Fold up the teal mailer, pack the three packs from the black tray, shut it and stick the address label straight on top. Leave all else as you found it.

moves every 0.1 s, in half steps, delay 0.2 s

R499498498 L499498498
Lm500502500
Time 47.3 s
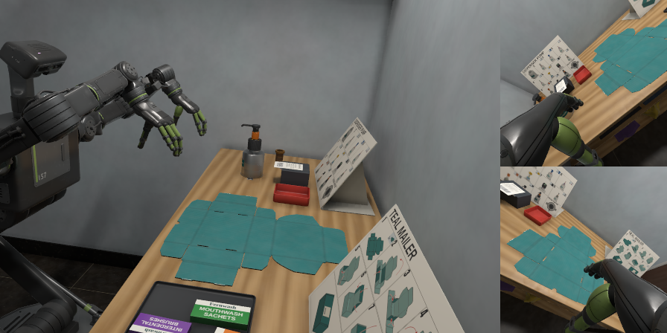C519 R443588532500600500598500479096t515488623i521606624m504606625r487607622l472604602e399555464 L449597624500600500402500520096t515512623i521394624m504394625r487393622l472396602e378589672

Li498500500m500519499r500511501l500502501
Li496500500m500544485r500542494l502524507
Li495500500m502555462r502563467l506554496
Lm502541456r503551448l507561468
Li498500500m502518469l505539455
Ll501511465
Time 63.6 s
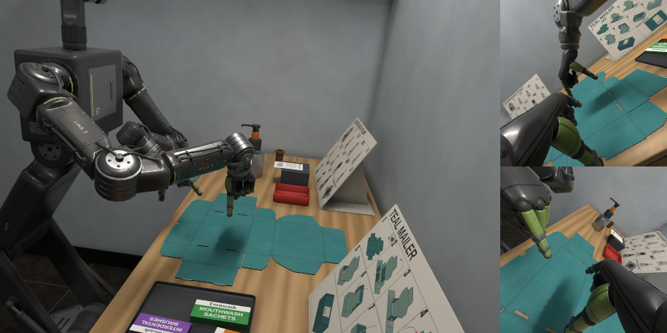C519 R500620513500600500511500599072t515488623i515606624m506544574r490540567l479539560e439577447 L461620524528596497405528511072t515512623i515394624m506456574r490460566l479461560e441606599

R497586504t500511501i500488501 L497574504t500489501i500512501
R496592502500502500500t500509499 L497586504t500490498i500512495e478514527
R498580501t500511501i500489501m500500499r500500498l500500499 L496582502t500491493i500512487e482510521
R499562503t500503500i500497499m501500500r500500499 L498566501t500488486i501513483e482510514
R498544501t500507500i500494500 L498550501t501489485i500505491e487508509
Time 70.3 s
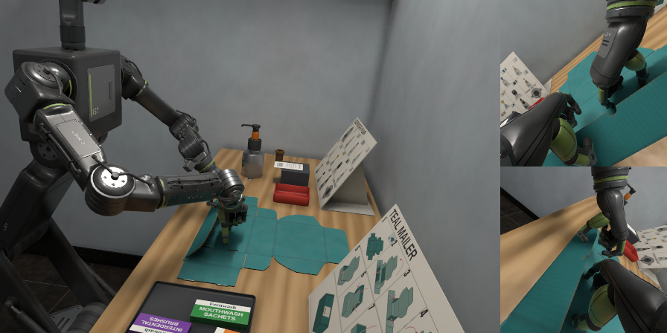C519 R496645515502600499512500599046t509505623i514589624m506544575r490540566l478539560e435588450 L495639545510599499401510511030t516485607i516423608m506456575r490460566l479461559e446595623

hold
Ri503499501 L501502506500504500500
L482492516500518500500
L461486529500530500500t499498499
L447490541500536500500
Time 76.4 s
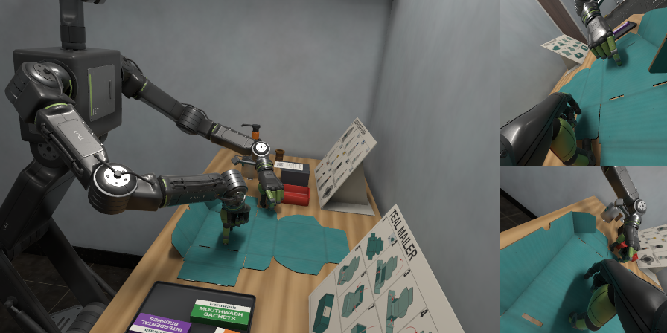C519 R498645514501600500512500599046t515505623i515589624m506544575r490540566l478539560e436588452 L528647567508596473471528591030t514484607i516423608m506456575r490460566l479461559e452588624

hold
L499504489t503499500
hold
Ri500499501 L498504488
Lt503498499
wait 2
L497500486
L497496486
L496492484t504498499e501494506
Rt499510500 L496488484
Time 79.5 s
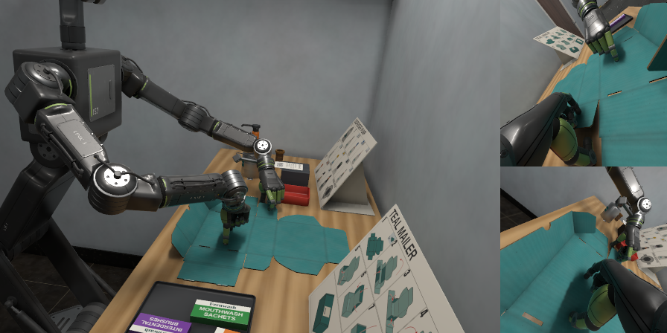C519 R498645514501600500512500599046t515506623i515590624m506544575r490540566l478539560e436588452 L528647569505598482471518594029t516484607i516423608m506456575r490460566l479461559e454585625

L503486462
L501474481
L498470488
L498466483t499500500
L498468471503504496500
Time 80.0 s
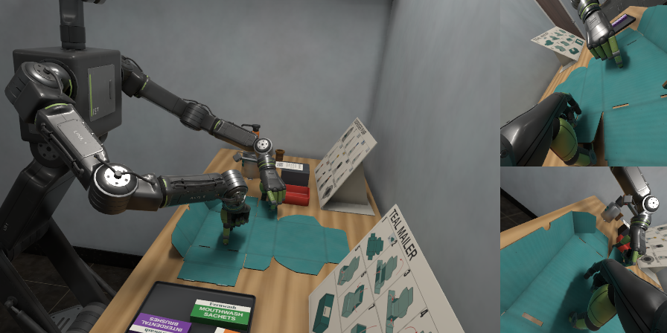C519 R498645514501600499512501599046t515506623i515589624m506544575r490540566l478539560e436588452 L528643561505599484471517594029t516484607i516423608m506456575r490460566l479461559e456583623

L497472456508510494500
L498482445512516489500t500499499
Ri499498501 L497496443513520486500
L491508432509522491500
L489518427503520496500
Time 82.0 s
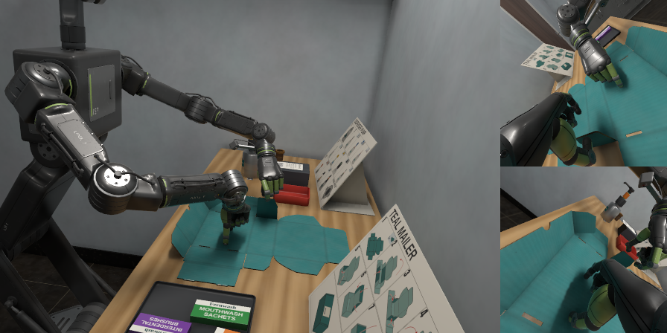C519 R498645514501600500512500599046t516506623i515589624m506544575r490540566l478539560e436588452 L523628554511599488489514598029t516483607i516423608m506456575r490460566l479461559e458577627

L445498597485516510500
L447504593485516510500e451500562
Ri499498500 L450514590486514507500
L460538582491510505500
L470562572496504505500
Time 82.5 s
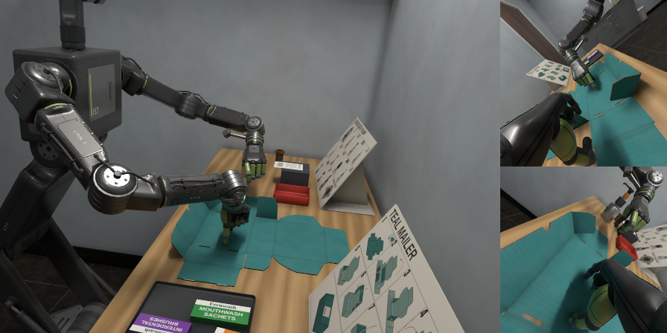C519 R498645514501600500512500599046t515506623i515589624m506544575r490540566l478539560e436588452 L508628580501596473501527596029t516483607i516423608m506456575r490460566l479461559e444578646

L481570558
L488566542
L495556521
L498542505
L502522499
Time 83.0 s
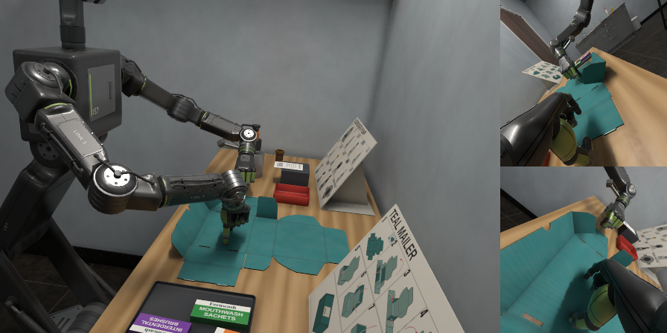C519 R498645514501600500512500599046t515505623i515589624m506544575r490540566l478539560e436588452 L502644594499596471502529596029t516483607i516423608m506456575r490460566l479461559e439584647

Ri500498500 L502506499
hold
hold
L500504491
L497502481
L494502476
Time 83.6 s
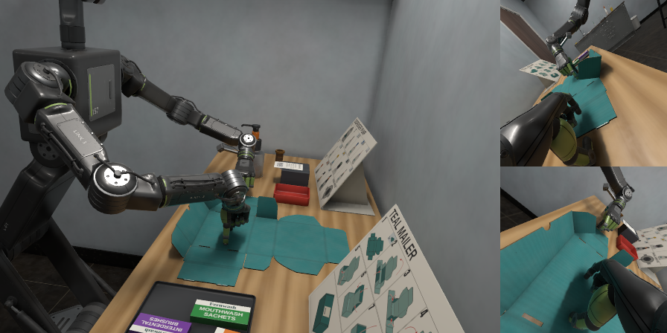C519 R498645514501600499512501599046t515505623i515589624m506544575r490540566l478539560e436588452 L502647594499596472502528596029t516483607i516423608m506456575r490460566l479461559e439585646

L495502478e501498502
L497502486
Lt501500500
hold
L498504492
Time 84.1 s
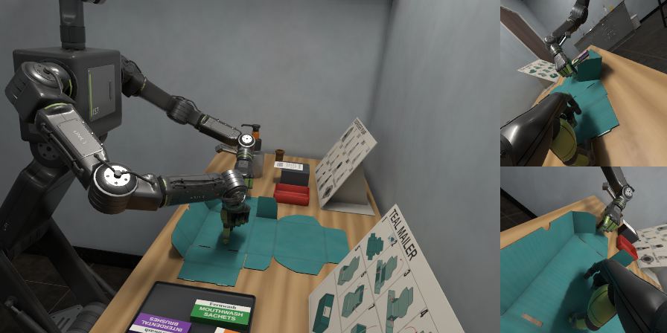C519 R498645514501600499512501599046t515505623i515589624m506544575r490540566l478539560e436588452 L501647590500596472502528596030t515484607i516423608m506456575r490460566l479461559e439584647

hold
L499504489t502499500
Ri500498501 L498504488
L497504486t502498500
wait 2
L497500486
L497498486t502497499
L496494484
L496488484
Ri499499500 L496486484t502495498
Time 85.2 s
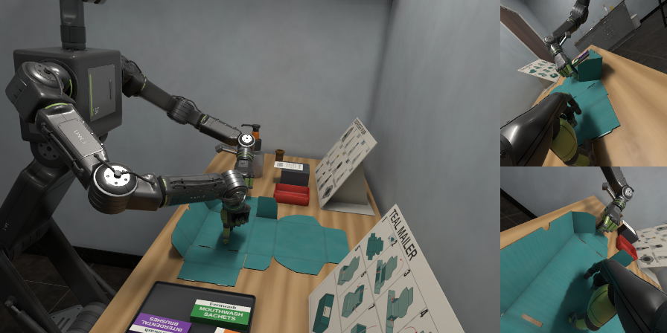C519 R498645515501600500512500599046t515505623i515589624m506544575r490540566l478539560e435588452 L501646590500596472502528596031t516485608i516423608m506456575r490460566l479461559e439584647

L497484481
L495478478t501495497
L494470472t501494497
Ri499500501 L494468467
L493468461
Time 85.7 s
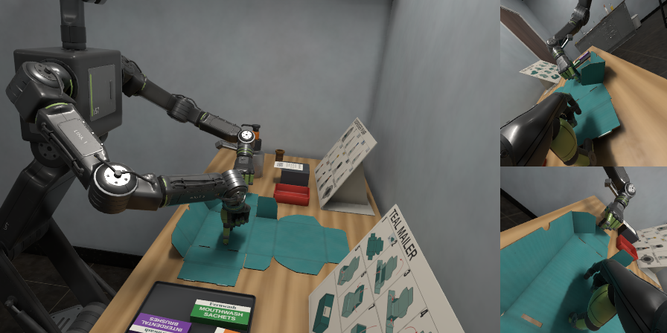C519 R498645515501600500512500599046t515505623i515588624m506544575r490540566l478539560e435588452 L501641589500596473502527596030t516485607i516423608m506456575r490460566l479461559e438582649

L493472456
L493476456
Rt500510500i500501500 L496486480499502503500t501496498
L501498511501502502500
L505522536505500502500t502500500
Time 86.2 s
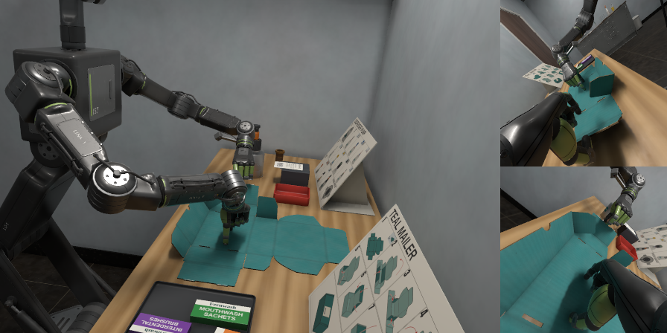C519 R498645514501600500512500599046t515505623i515589625m506544575r490540566l478539560e435588451 L500632584500596472502528596026t516480605i516423608m506456575r490460566l479461559e439580650

L507546548509500500500t500504502
L505564536511500499500t499505502e503508492
L503566519511500499500
Ri500499500 L503542505507500501500
hold
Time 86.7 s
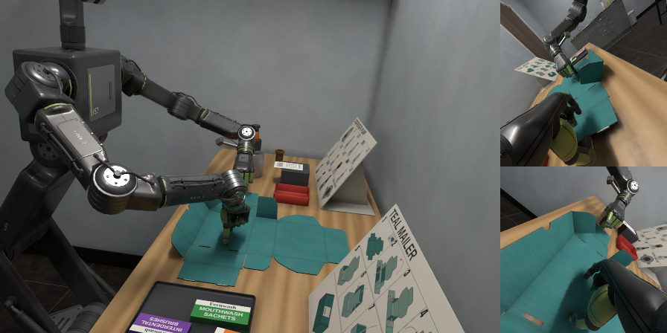C519 R498645514501600500512500599046t515506623i515590624m506544575r490540566l478539560e435588452 L501645593500598480503520598028t516483607i516423608m506456575r490460566l479461559e439582648

Ri499499500 L502500499
hold
L500500496
L499500476502500499500
Ri499498500 L496498457
L496486462503498501500
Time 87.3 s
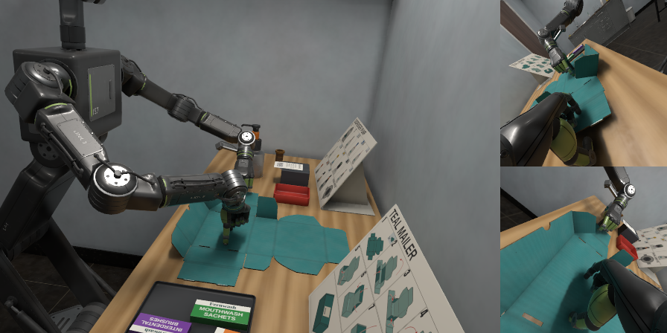C519 R498645514501600499512500599046t515506623i515590624m506544575r490540566l478539560e436588452 L501647593499598481503519598029t516484607i516423608m506456575r490460566l479461559e439582648

L500472478
L501464484500500500500
Ri500498501 L501468484499500498500i501505500
L500484487497500490500
L500500491496500484500i500505500
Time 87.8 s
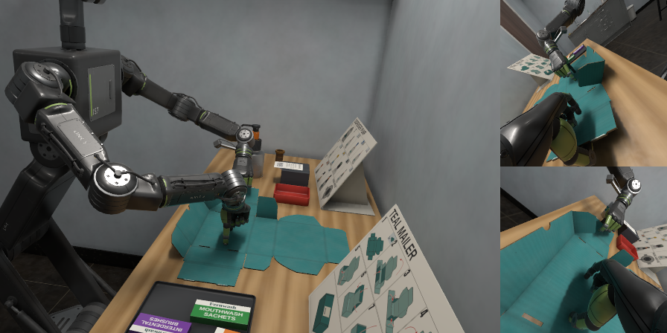C519 R498645514501600499512501599046t515505623i515589624m506544575r490540566l478539560e436588452 L500641585500599483502517598029t516484607i516423608m506456575r490460566l479461559e440581648

L500502496493500488500i500505500
L501494497491500496500i500505500
Ri499499501 L501490497491502500500i501505500
L501492497491502500500i501505500
L501492497491500500500i501505500
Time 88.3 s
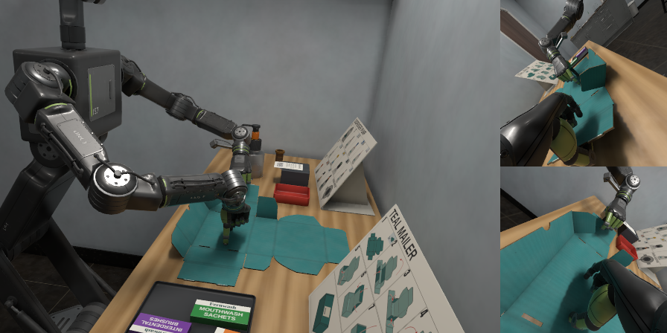C519 R498645514501600500512500599046t515505623i515589624m506544575r490540566l478539560e436588452 L500640583508597478504522598025t516484607i517431608m506456575r490460566l479461559e437582650

L500494500491500500500i500505500
L501496502492502502500i500505500
L501498502494500501500i500505500
Ri500499500 L503498501496500500500i501505500
L502498504i501505500e502494504
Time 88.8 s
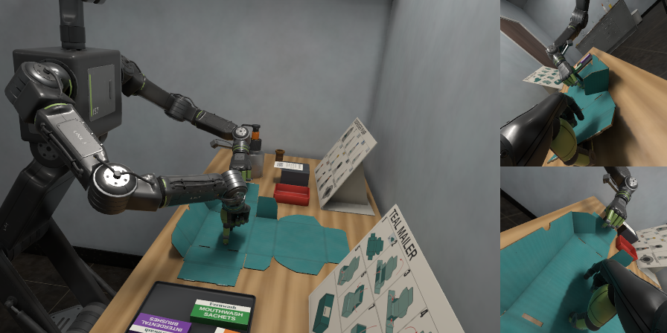C519 R498645514501600500512500599046t515505623i515589625m506544575r490540566l478539560e435588452 L500638583507595470505530595022t516484607i518438608m506456575r490460566l479461559e436583650

L503498505499500498500i501505500
L505500509498500496500i500505500
Ri499499500 L503502505499500498500i500505500
L502496499504500500500t500497500i500502499m500500499
L500470482516498501500t500492499i501505496m500500497r500500498l500499498
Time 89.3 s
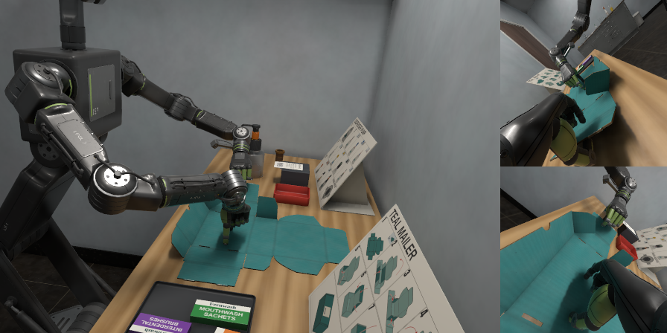C519 R498645514501600500512500599046t515505623i515589624m506544575r490540566l478539560e436588452 L500637584509594467505533594018t516484607i519445608m506456574r490460566l479461559e435582651

L497446468529496498500t501486497i502509492m500500497r500500497l500500497
L496440457534494500500t502484495i503512491m500500497l501500497
L495444453535492502500i502508495m500500497r500500497l501500498
L494450446535490502500t502485494i502511496m500500497r500500497l501499498
L494458442534488500500t502486494m500500497l500500498
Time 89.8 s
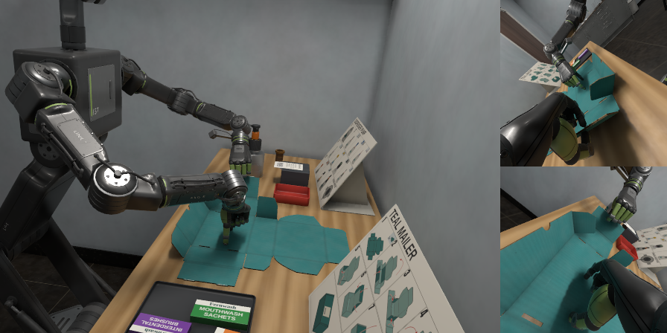C519 R498645514501600500512500599046t515505623i515589624m506544575r490540566l478539560e436588452 L500627578510599488502512599000t517470605i521455601m506457571r490460563l479461556e441574652

L495464435534488500500i503513492m500500497r500500497l500500498
L495474430535488502500t502486491i503514489m500500497l500500498
L496482428535486502500m500500497r500499497l500499498e565476421
L495490430532486501500
L497496456521492500500t503487490m500499498l500499499
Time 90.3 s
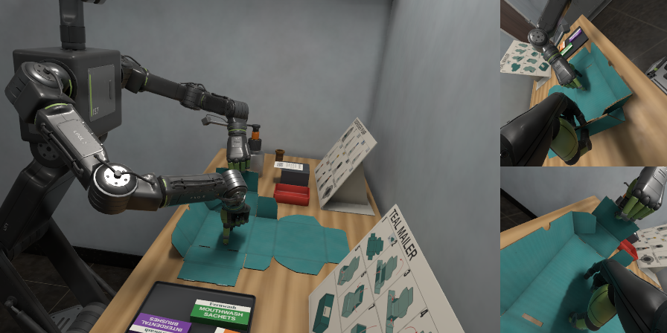C519 R498645514501600500512500599046t515505623i515589624m506544575r490540566l478539560e436588452 L498618563509597521492479598000t516467608i520454606m506456566r491460559l479460553e456567637

Ri500499500 Lm500499498r499499499l500499499
Ri500499500
hold
Lr500499499l500499499
Lt503489494i503511491
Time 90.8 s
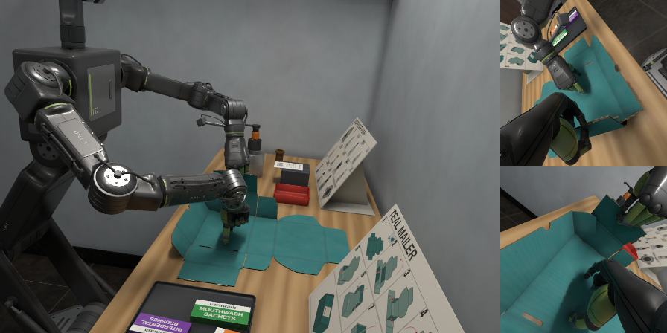C519 R498645514501600499512501599046t515506623i515590624m506544575r490540566l478539560e436588452 L497617556507594534487467594000t516467608i520454606m506455563r490458557l478459551e461566629

Lt501496498i501504497l501500500
Lt500501500i500499500r500501501l500501501
Lt500504500i500497501
Ri499498501 Lt500506499i499495501
Lt501508499i498485501m500501505r500500503l500500501
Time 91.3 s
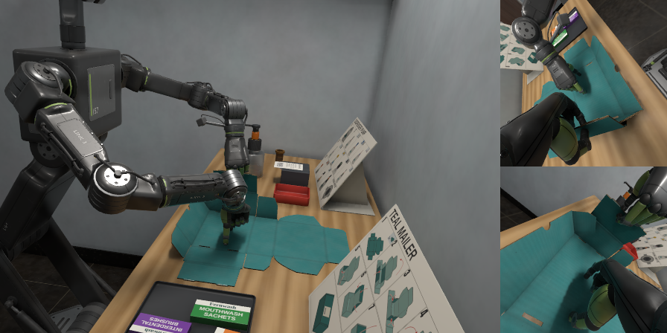C519 R498645514501600499512501599046t515506623i515590624m506544575r490540566l478539560e436588452 L497617556507594533487468594000t515468609i520453606m506455563r490458557l478459551e461566629

Li498488501m500502507r500501504l501503503
Lt502503498m500501507l501502505
Rt500508500 L499496498t501508497i499490500m500500506r500501506l501501503
L494476497496498502500t500516505i497480503m500500502l500500502
L486454491489494506500t500527515i497474515m500500502r500499503l500500502
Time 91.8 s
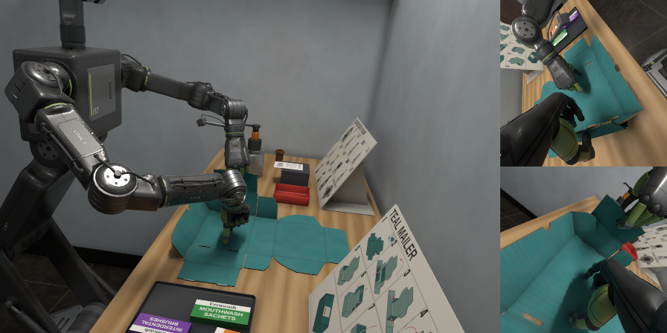C519 R498645514501600500512500599046t515506623i515590624m506544575r490540566l478539560e436588452 L497617556507594533487468594014t517477607i518439608m506457570r490460561l479461556e461566629

L480436470475484509500t498537513i498466516m500499502r500500502
L477434451465478511500t494529504i500474510r500500501l501500502
L486458465476484510500t499511501
Ri500498500 L495486487t500497502m500500501l500500502
L501500497498500501500l500500501
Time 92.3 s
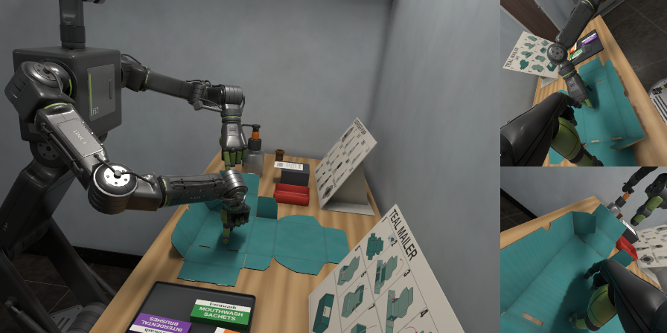C519 R498645514501600500512500599046t515506623i515590624m506544575r490540566l478539560e436588452 L491603547497599514477485596078t513519620i515395624m506456574r490460566l479461559e460564631

L503500501
Rt499508501
hold
hold
Ri499498500
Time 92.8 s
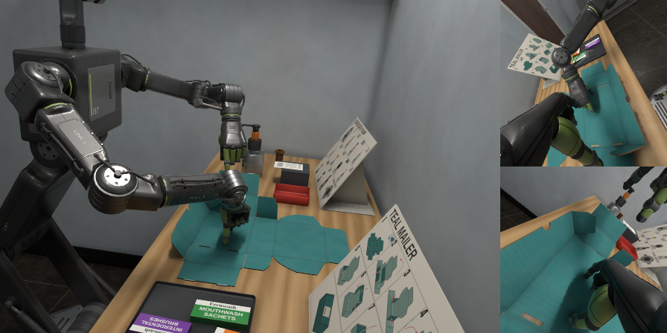C519 R498645514501600499512500599046t515505623i515589624m506544575r490540566l478539560e436588452 L491603547497599513477486596071t515513623i515396624m506456574r490460566l479461559e460565632

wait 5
Ri500499501
hold
hold
R503488492t500506502i499503502 L502528474488514499500t500488502i500512501
R513448482504504500500t500504500i499499498 L502556452478528498500
R533432460516518496500t501503493i501488484 L498574454480530497500t500486501i500513500
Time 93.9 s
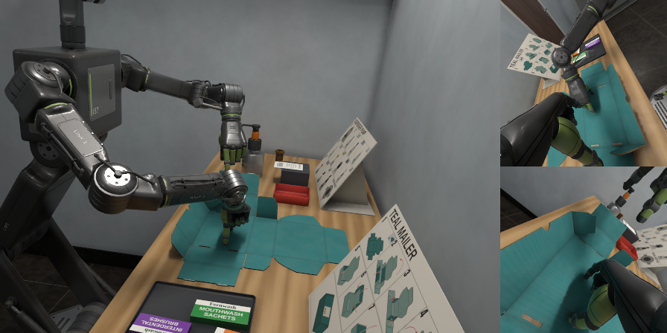C519 R498644514500600499512501599045t515506624i515589624m506544575r490540566l478539560e436587451 L492603546497599512478487597071t515513623i515396624m506456574r490460566l479461559e460567631

R540450429523534492500t501506483i502488482e472490451 L496576471486526496500i500510500
R544468411529544491500t500505484i501495489e460500449 L492584484492522497500i500512500
R548482407531544490500t499499492i500499496 L495588494497518499500t500496498i500511500
R547508414525534491500t500503495i500497498 L497588499500516500500t500491500i500504500e493532479
R544532425515524494500t500501498i500499498 L500582500500514500500t500489500i500503500e493528479
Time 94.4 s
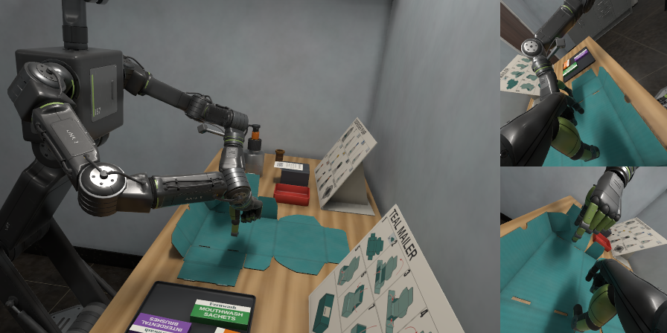C519 R508633498507598516537482591030t516516609i516578609m506544575r490540566l478539560e428586440 L492625537500600500503500600044t515496625i515418626m506456574r490460566l479461559e457579625

R535550441507512496500 L500566500t500497500i500505499e492526481
R525554457 L498550501499502498500t501490499i501515498m500500498r500499498l500499498e491520487
R511550478 L496540502t500497500i500499500m499500500r499500500l501500500
R502536495 L496534502t500499500i500498501m500500501r500500501l500500501
R496520502 L495530503t498498500i499492501m500500501r500500501
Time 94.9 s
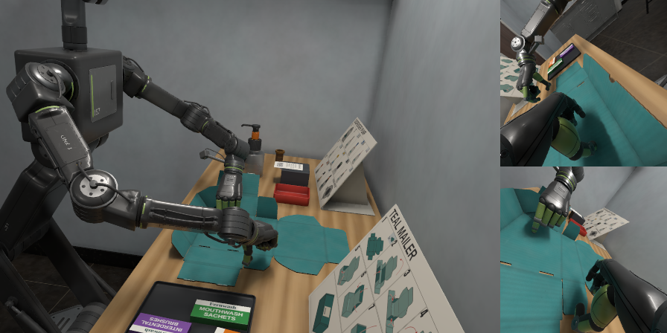C519 R518644481514596525549471582028t516517607i516577607m506544575r490540566l478539560e430589446 L492644537500600500511500599026t515485624i516430624m506456573r490460565l479461558e455585621

hold
R503504501 Lt498496500i499495500
Rt501499500 Lt498495501i499494501
hold
R501502502 Lt498495501i500493501
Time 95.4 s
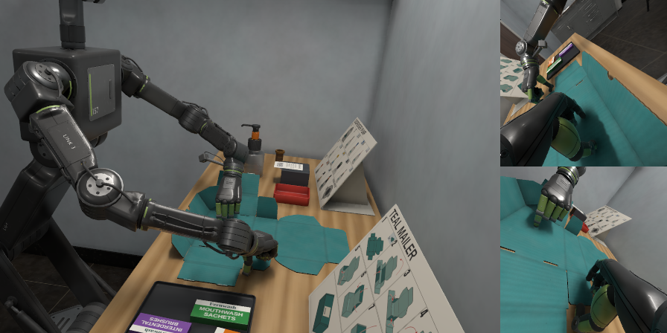C519 R518647481515596525548471583028t516517607i516577607m506544575r490540566l478539560e431590448 L492644536501600500511500599030t516486624i515426625m506456574r490460566l478461560e455585620

R501502506 Lt498495500
R502502512 Lt497495500i499492501
R503502519 Lt497494500
R502502521 Li499491501
R501504515 Li499490500
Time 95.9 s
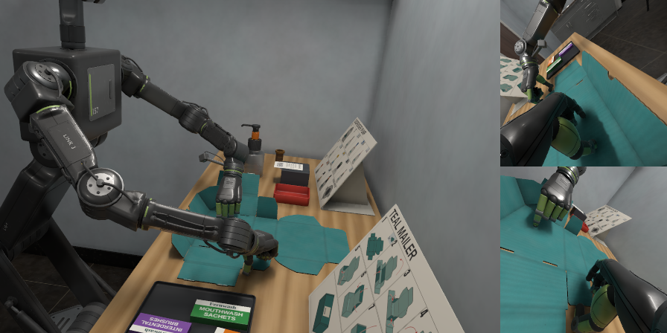C519 R518647482515596524549472583029t516516607i516577607m506544575r490540566l478539560e431590448 L492644536501600501511499599029t516486625i515426625m506456574r490460566l478461560e455585620

L496530505t497493499i499490500
Rt501500500 Lt496494499i499490500
Lt496494499
R501506506 Lt496493499i499494500
R500506509 Lt497495500i500497501
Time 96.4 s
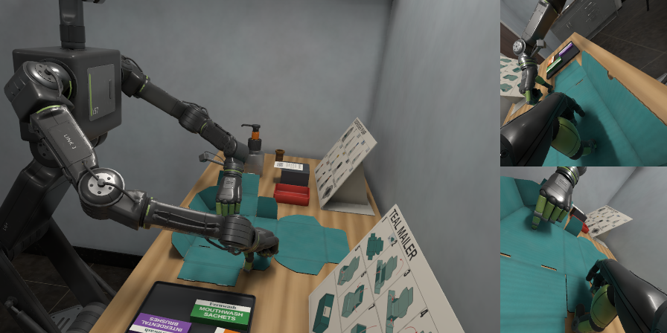C519 R519646484515596524548472583029t515516607i516577607m506544575r490540566l478539560e431590448 L492644537501600500510500599031t516485624i515421625m506456574r490460566l478461560e455585620

R502506512 Lt499493500i501505500m500500499r500500499l501500499
Lt500489499i501510499m500500497r500500497l501500497
R500506504 Lt500488499i501511499
Rt501500500 Li501509499m500500497r500500497l501500497
Lt499489499m500500497r500500497l501500497
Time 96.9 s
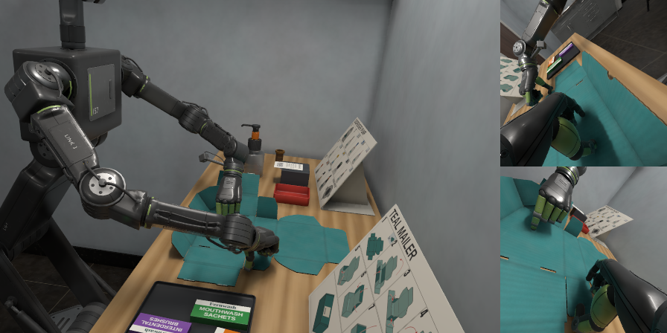C519 R519646485515596524549472583029t516517607i516577607m506544575r490540566l478539560e432590449 L492644536501600500510500599031t516485624i515423625m506456573r490460565l479461559e455585620

Lt499492499i501502500m500500497
R499506507 Lt498494500i500500501m500500497r500500497l500499498
R499506512 Lt499495500r500499499
R499506512 Li500498500m500500501r500499500l500499501
Rt502499501 Lt498495500i500497500r500499502l500500502
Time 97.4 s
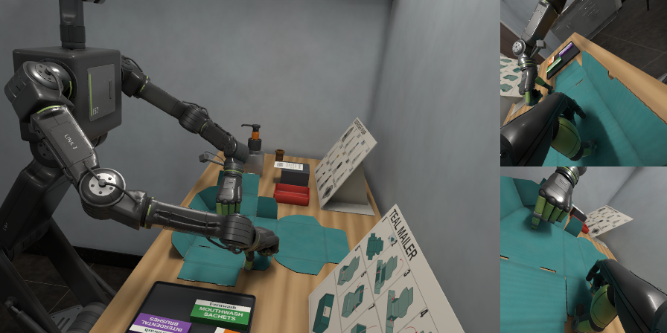C519 R519647485515596524549472583028t516517607i516577607m506544575r490540566l478539560e432590449 L492644536501600500511500599029t517486624i515428625m506456568r490460560l479460554e455585620

Lt498496500m500500503
Li500497501r500500502l500501502
Lm500500502r500501502
R498502505 Lm500500502l500500502
R499500507 Lr499500502l500500501
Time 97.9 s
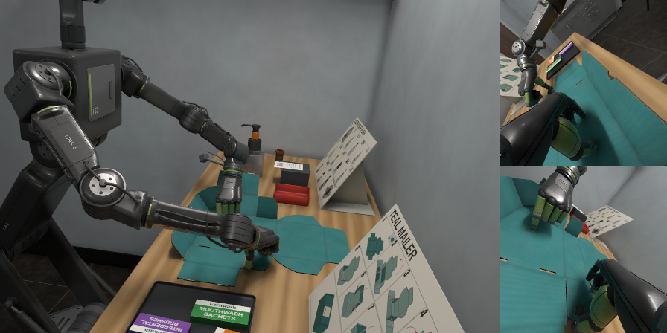C519 R519646486515596524549472583029t516517607i516577607m506544575r490540566l478539560e432590449 L492644536501600500510500599029t517486624i515427625m506456570r491459562l479460557e455585620

R498496505t501499500
R498490505 Lt498497500m500500501l500500501
R499488503t499500500
R502486504
R501480506
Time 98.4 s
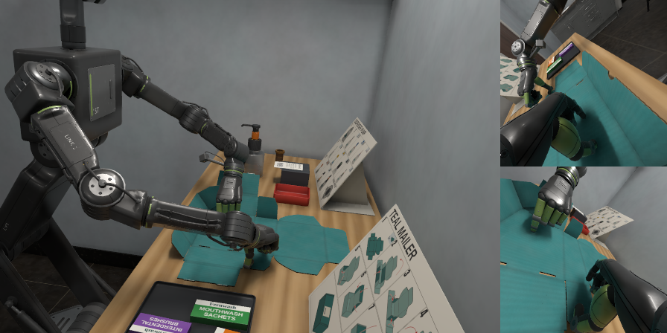C519 R519645487515596524548472583029t517516607i516577607m506544575r490540566l478539560e431590448 L492644536501600500511500599029t517486624i516427625m506457573r490459565l478460558e455585620

R500476509
R501474511
R502472512
R502470517
R501474515
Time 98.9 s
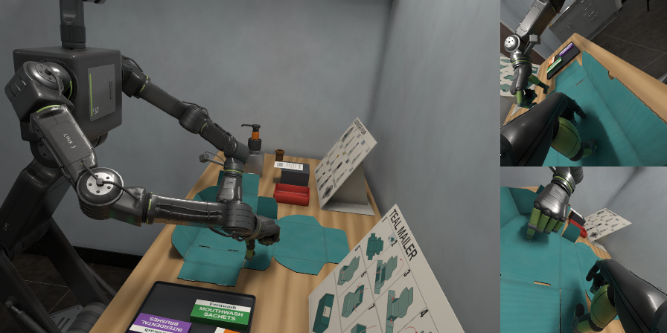C519 R519639490515596525548471583029t516516607i516577607m506544575r490540566l478539560e431589447 L492644536501600500511500599029t517486624i516427625m506457573r490459565l478460559e455585620

R498480492498500501500
R497490463497500504500
R496514454496500505500
R497540461491500505500
R498556474489500506500e510500511
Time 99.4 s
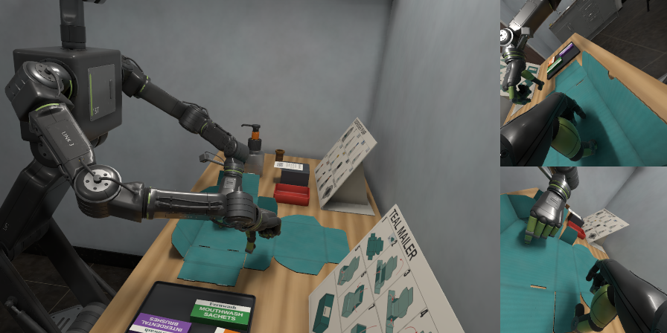C519 R519636485513597523549474583029t516516607i516577607m506544575r490540566l478539560e431587444 L492644536501600500511500599029t517486624i516427625m506457573r490459565l478460559e455585620

R500556487489500506500
R500536496
hold
hold
hold
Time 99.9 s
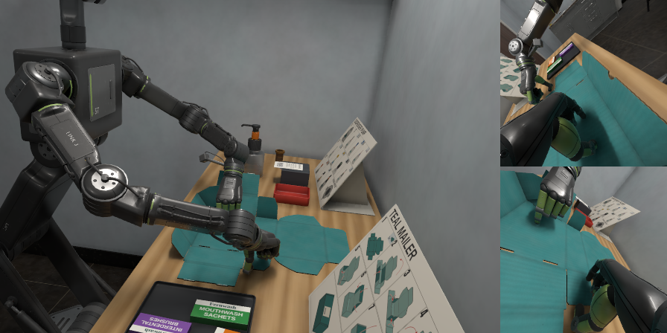C519 R518647481509598516550481585029t516516607i516577607m506544575r490540566l478539560e433587447 L492644536501600500511500599029t517486624i516427625m506457573r490459565l478460559e455585620

R496494497511500494500
R495492494521500489500
R495500494516500492500
R499508498
R501506502
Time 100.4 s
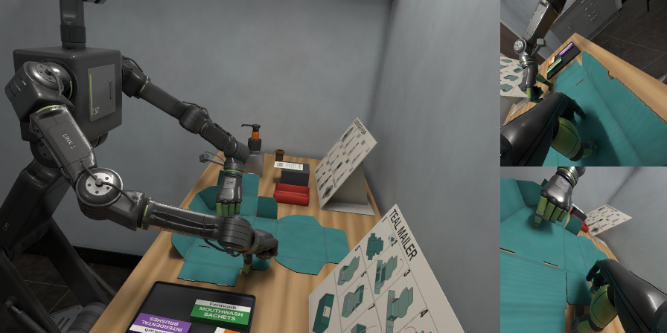C519 R518646480515596526549470582029t516516607i516577607m506544575r490540566l478539560e430590447 L492644536501600500511500599029t517486624i516428625m506456573r490459565l478460559e455585620

R501502502
hold
hold
R502502508t500500499
R503502514
R503502519
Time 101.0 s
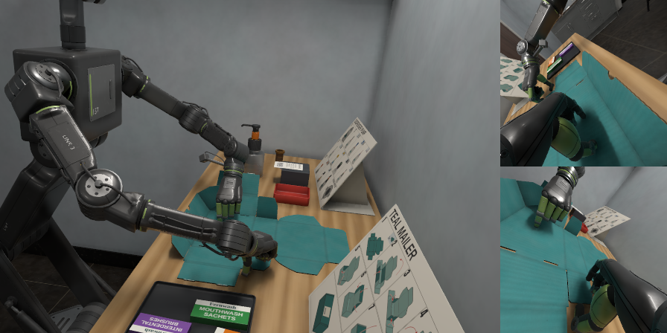C519 R518647481515596526549470582029t516516607i516577607m506544575r490540566l478539560e430590447 L492644536501600500511500599029t517486624i516427625m506456573r490459565l478460559e455585620

R501502520
hold
hold
hold
R499506507
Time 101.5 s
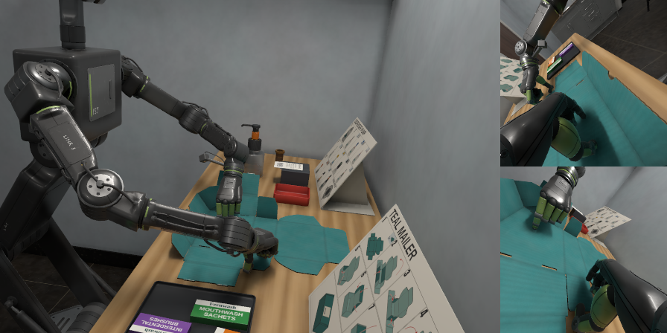C519 R518646483515596525549470582028t515517606i516577607m506544575r490540566l478539560e431590448 L492644536501600500511500599029t517486624i515428625m506456573r490459565l478460559e455585620

R499506512
R499506512502500499500t501499500
hold
hold
R499506507
R501506511
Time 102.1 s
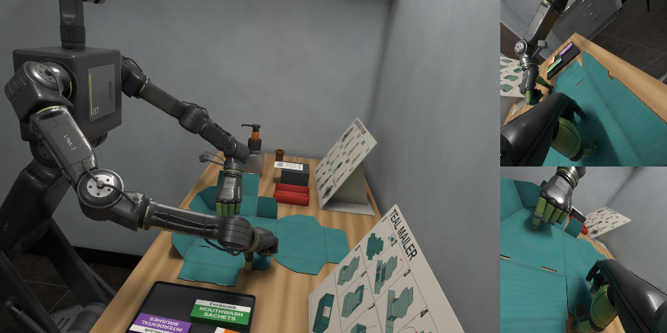C519 R518646485515595526548470582028t515517607i516577607m506544575r490540566l478539560e431591448 L492644536501600500510500599029t517486624i515427625m506456573r490459565l478460559e455585620

hold
R498506505
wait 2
R497504504
R498500505t502499500
R500496504
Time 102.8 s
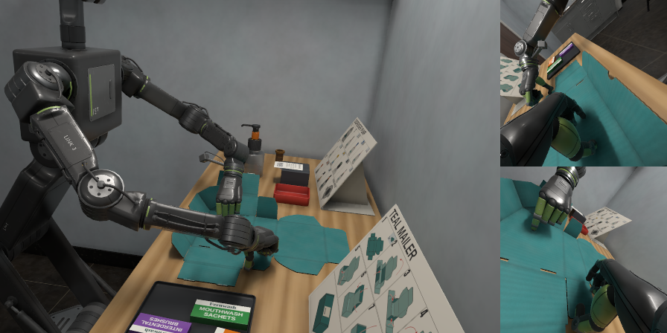C519 R519646486516595526548470582029t515517607i516577607m506544575r490540566l478539560e431591449 L492644536501600500511500599029t517486624i515427625m506456573r490459565l478460559e455585620

R499492503
R499488503t499500500
R499486503
R500482504
R502478508
